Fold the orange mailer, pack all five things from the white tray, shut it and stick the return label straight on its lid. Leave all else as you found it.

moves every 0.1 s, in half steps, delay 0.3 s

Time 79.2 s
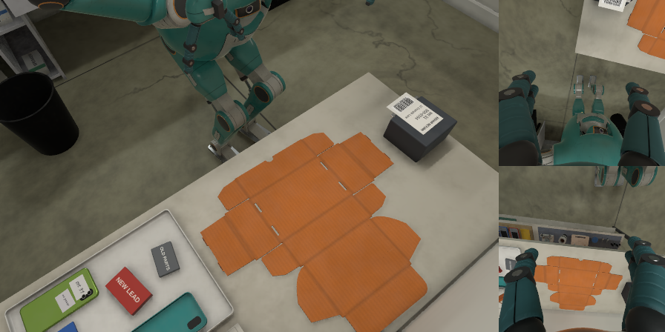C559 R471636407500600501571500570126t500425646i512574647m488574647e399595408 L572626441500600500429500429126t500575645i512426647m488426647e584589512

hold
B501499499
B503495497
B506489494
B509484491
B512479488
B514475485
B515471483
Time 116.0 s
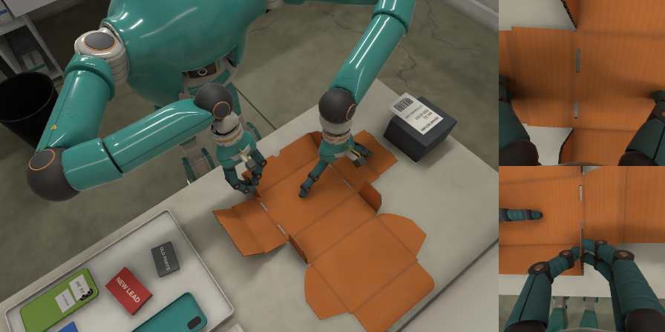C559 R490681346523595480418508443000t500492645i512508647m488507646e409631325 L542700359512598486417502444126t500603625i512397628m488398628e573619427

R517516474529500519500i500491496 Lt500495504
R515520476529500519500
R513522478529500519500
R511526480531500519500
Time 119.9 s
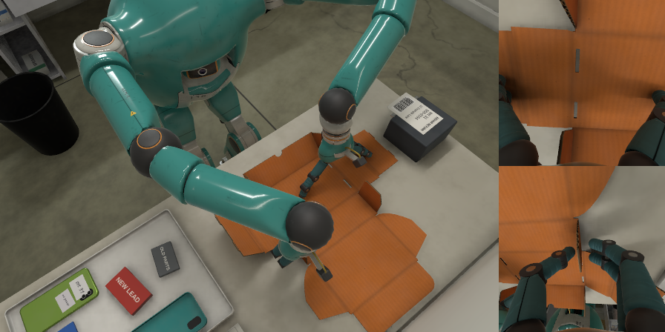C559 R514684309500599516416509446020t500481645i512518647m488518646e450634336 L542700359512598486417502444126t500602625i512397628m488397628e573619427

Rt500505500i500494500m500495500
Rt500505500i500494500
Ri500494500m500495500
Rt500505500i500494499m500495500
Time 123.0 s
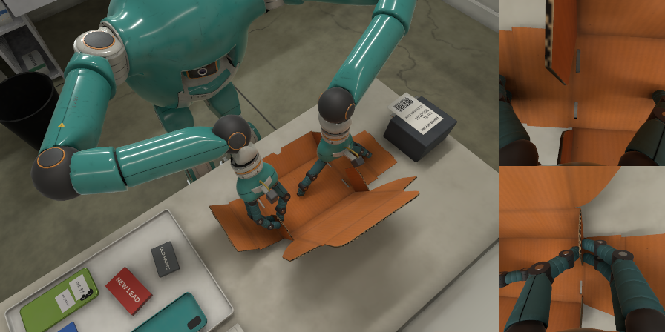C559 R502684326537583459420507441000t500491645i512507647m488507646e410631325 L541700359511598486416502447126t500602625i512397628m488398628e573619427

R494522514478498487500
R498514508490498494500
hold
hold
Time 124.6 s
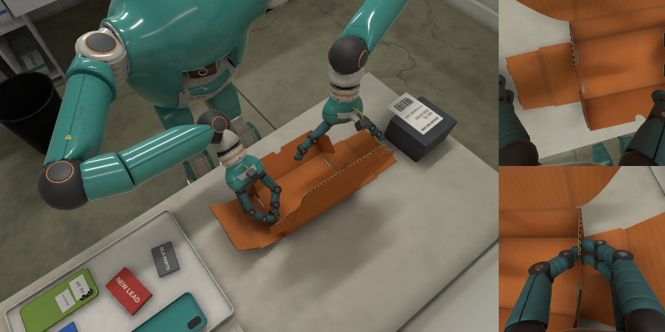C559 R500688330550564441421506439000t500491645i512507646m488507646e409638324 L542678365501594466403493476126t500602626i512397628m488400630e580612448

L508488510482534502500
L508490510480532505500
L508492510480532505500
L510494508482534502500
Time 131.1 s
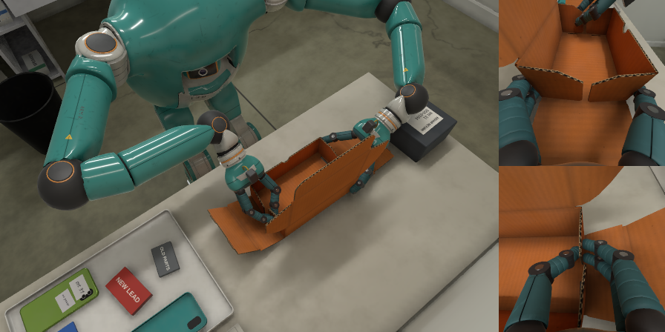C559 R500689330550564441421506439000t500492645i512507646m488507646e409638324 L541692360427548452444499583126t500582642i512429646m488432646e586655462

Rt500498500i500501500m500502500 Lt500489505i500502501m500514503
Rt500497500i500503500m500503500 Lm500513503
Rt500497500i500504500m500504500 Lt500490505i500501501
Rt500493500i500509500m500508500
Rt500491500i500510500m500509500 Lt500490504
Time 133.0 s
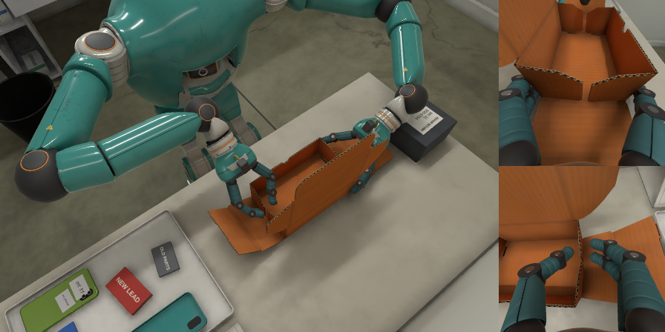C559 R496676331551567446422510438023t500479645i512520647m488519646e403631325 L541692360427548451444500583126t500582642i512427646m488432646e586655463

R461478473536486495500
R461486473536488495500
R461492473536488497500
R461500471536486497500
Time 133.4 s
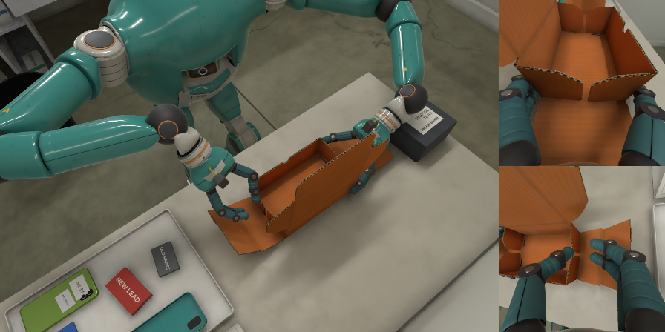C559 R486668326557578474430531436023t500479645i512520647m488519646e378622332 L541692360427548451444500583126t500582642i512427646m488432646e586654463

R461506469536486497500
R459510469536486497500
R459512469534486497500
R461512469534488497500
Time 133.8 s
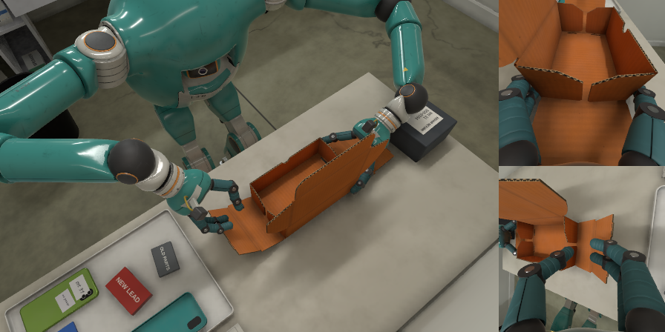C559 R478667320561579501436550441023t500479645i512520647m488519646e369623336 L541692360427548451444500583126t500582642i512427646m488432646e586654463

R461512471536488497500
R469508479528490497500
R486504490514494498500
hold
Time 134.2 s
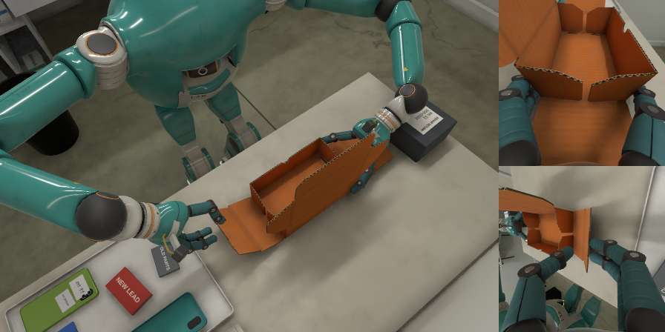C559 R470669315562575524442564449023t500479645i512520647m488519646e368626336 L541692360427548451444500583126t500582642i512427646m488432646e586654463

hold
hold
hold
hold
hold
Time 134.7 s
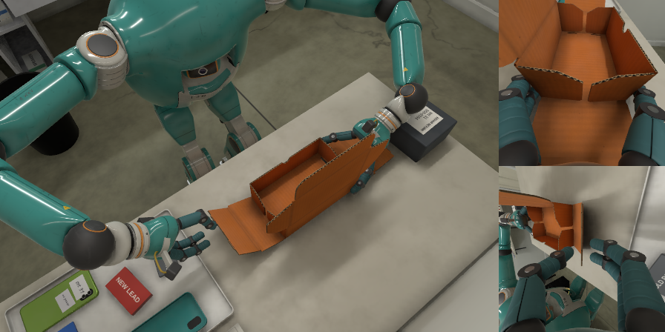C559 R468669313562571534445569453023t500479645i512520647m488519646e369628335 L541692360427548451444500583126t500582642i512427646m488432646e586654463

R498500502
hold
R500500500
hold
R500504500
R498534496504498496500
R500566494510498490500
R508574500512498486500e508528494
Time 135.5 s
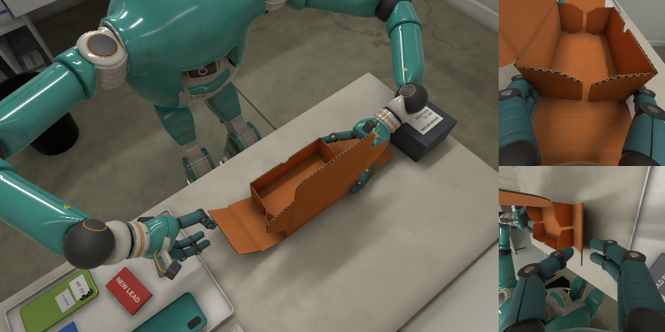C559 R467669313562571533445569453023t500479645i512520647m488519646e369628335 L541692360427548451444500583126t500582642i512427646m488432646e586654463

R520564509512496482500
R535536521509496480500
R545514531507498478500
R551500535503498478500
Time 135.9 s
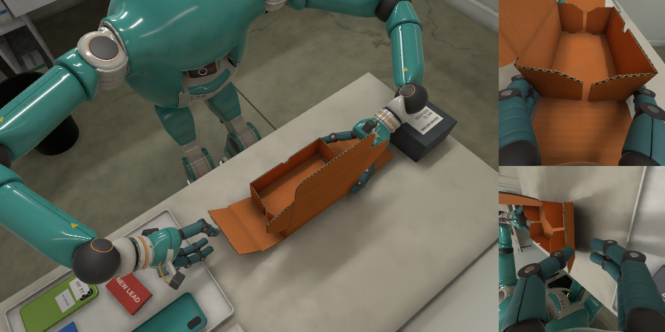C559 R468680313565565538450575457023t500479645i512520647m488519646e370632334 L541692360427548451444500583126t500582642i512427646m488432646e586655463

R551492535499498476500
R551484537495498476500
R549480537491498478500
R549478537489498480500
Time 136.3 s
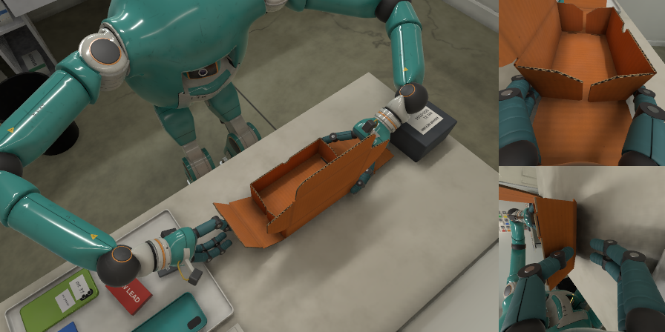C559 R477684319574552543464584460023t500480645i512520647m488519646e372639332 L541692360427548451444500583126t500582642i512427646m488432646e586655463

R547480535490498482500
R545486533492498488500t500498501
R541494531494500496500e520498491
R527504521490504508500e516478494
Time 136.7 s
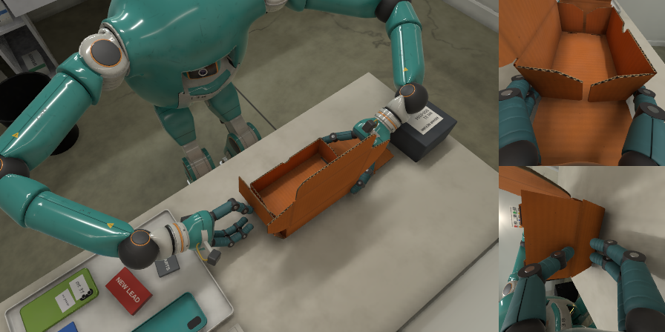C559 R488680327581541542479587455022t500480645i512520647m488519646e374642332 L541692360427548451444500583126t500582642i512427646m488432646e586655463

R514516512486508518500e512462496
R508516508483512526500e516450496
R506514510481512531500e520444497 Le500500500
R506510510481512531500e528442497
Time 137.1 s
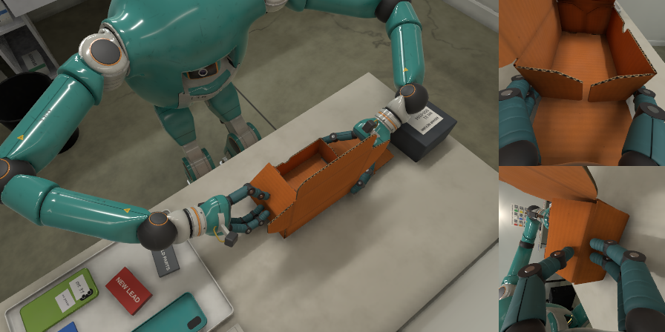C559 R496679332582542539481584449023t500479646i512520647m488519646e377641330 L542692360427548451444500583126t500582642i512427646m488432646e586655463

R506510510481512531500t500501500
R506514510479512531500
R504516510479514533500t500501500
R504518508481514533500i500499500m500500501
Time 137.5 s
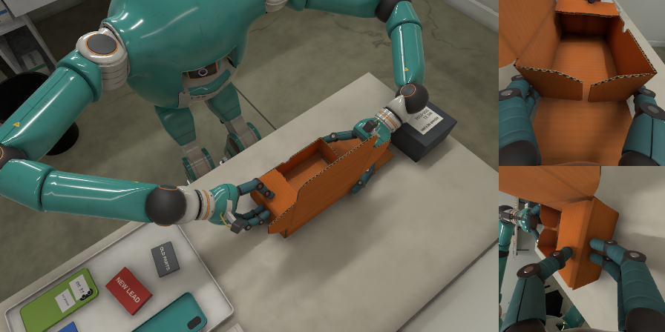C559 R497681333575561525461571441025t500478646i512520647m488519646e381630330 L542692360427548451444500583126t500582642i512427646m488432646e586655463

R504518506481514533500t500502500
R502522506479514533500
R502522506479514531500m500499500e566468500
R502522506479514531500
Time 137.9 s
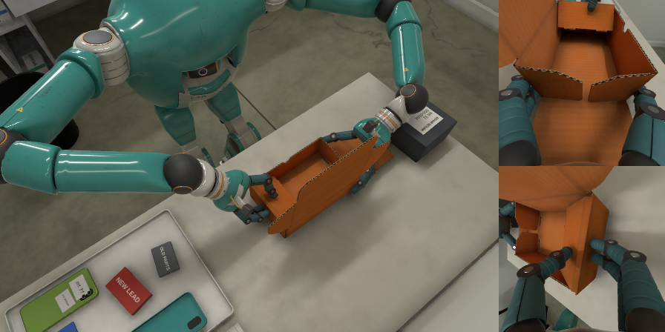C559 R498683335561579508442551436026t500478646i512520647m488520646e390620329 L542692360427548451444499583126t500582641i512427646m488432646e586655463

R502522504479514531500t500503499
R502524504479514531500t500503499
R502522504481514529500t500503499i500497499m500498499
R500514502488510518500
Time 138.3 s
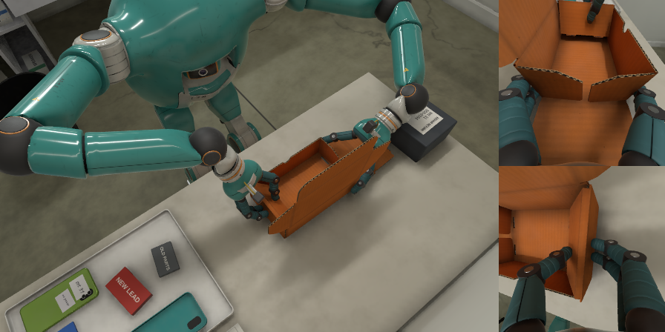C559 R498686336542590489428527436026t500478646i512521647m488521647e403613329 L542692360427548451444499583126t500582641i512427646m488432646e586655463

hold
Rt500502500
R498504498
Rm500498499
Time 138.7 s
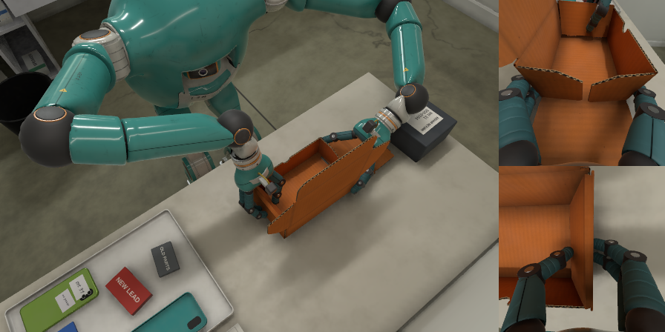C559 R498690336524594475420505441024t500480645i512521647m488521647e417610330 L541692360427548451444499583126t500582641i512427646m488432646e586655463

Rt500501500i500496500m500497499
R498504498500502502500t500504499i500496499m500496499
Rt500513495i500489497m500489497
R498504498498502504500t500522490i500483493m500483493
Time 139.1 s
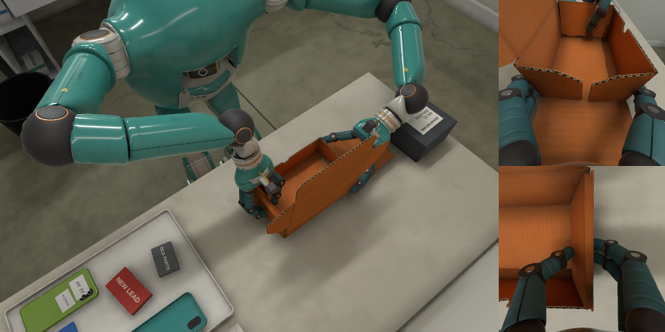C559 R498690336524594474419504441023t500481645i512521647m488520647e417610330 L541692360427548451444500583126t500582641i512427646m488432646e586655463

R498504498t500522489i500481492m500481492
R500502498t500516492i500481493m500481493
R500500498498502502500t500511495 Lm500512502
hold
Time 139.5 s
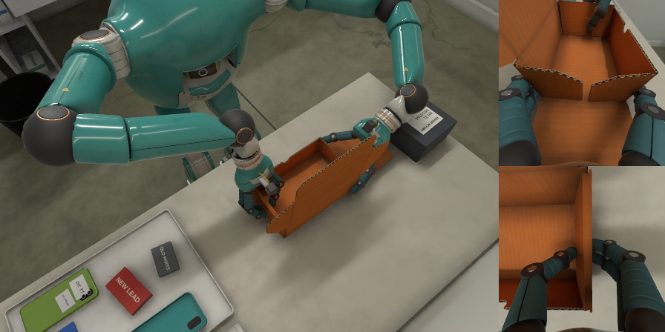C559 R498690336522594473419502442011t500489642i512517645m488516645e418610331 L541692360427548451444500583126t500582641i512427646m488432646e586655463

R500502500
Ri500484493
Rt500513494
hold
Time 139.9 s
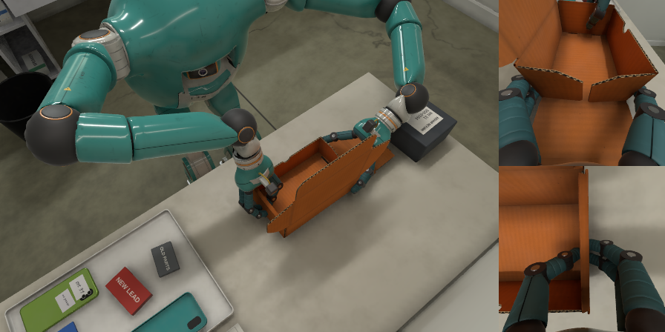C559 R497690335520594472418500442004t500492641i512513645m488513645e419610331 L542692360427548451445500583126t500582641i512427646m488432646e586655463

hold
Rt500508497i500489496m500489496
Rt500504499i500492497m500492497
Rt500501500i500494498m500494498
Rt500500501i500495498m500495498
Rt500499501
Rt500498501i500495498m500496499
Ri500496498m500497499
Rt500499500i500497499
Rt500499500m500498499
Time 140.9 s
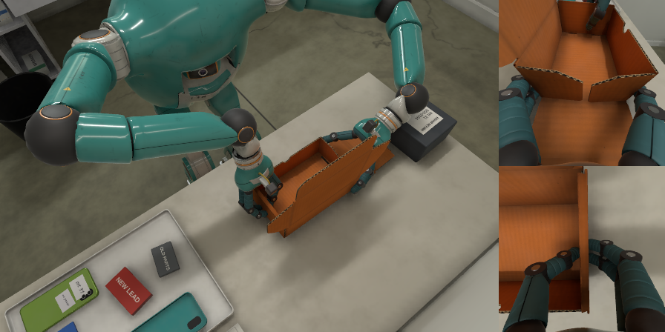C559 R497690335520594472418500442007t500490643i512514645m488513645e419610331 L542692360427548451445500583126t500582641i512427646m488432646e586655463

Ri500497499
hold
Ri500498499
Ri500498500m500499500
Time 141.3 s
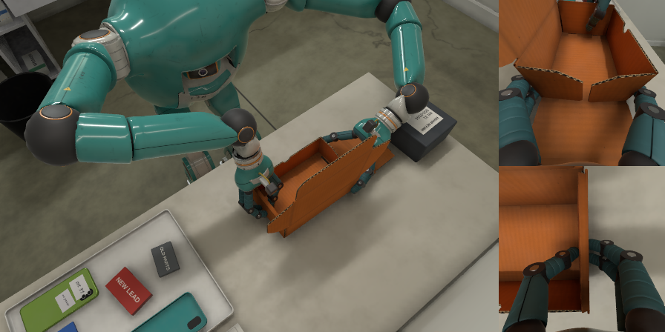C559 R497690336520594472418500442009t500488644i512514645m488514645e419610331 L542692360427548451445500583126t500582641i512427646m488432646e586655463

Ri500499500m500499500
Rt500499500i500501500m500501500
Rt500497500i500502500m500502500
Rt500496500i500503500m500504500
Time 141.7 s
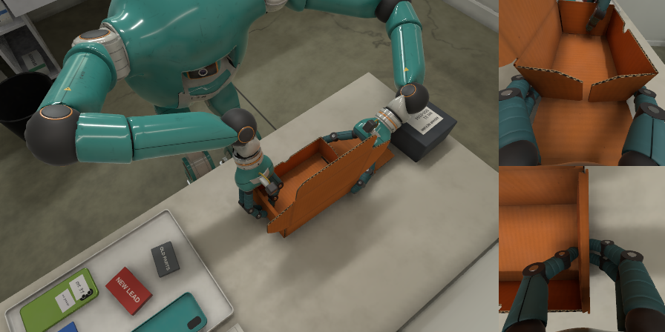C559 R497690336520594472418500442011t500487644i512515645m488514645e419610331 L542692360427548451445500583126t500582641i512427646m488432646e586655463

Rt500491500i500507500m500507500
Rt500480501i500518500m500518500
Rt500475500i500521500m500519500
Rt500476500i500513501m500513501
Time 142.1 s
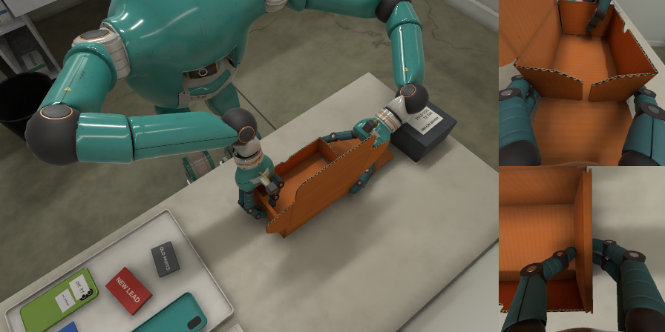C559 R497690336520594472418500442018t500483644i512518646m488518646e419610331 L541692360427548451445500583126t500582641i512427646m488432646e586655463

Rt500483499
hold
Rt500497500i500499500
Rt500502501
